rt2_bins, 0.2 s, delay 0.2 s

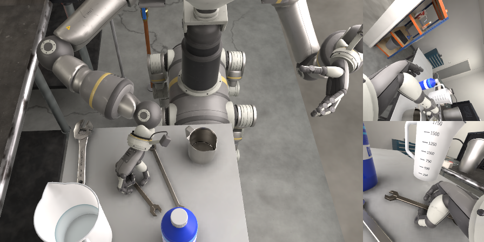R 668 -226 0, 48 21 -85, 55 -83 11, 13, tips 14 22 90, 14 58 91, 5 37 63, -9 34 55, -18 33 50. L 562 181 269, 26 -96 8, -92 -22 33, 81, tips 13 10 103, 18 -89 104, 3 -89 105, -11 -90 102, -24 -88 86. Camera 1018 -126 858, -55 3 -84, 4 100 0

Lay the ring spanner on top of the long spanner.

0 128 128 128 128 128 128 233 128 129 128 128 126 128 128 128 128 128 128 128 128 128 128 128 128 128 128 128 128 0 128 128 128 128 128 128 128 128 128 128 128 128 128 128 128
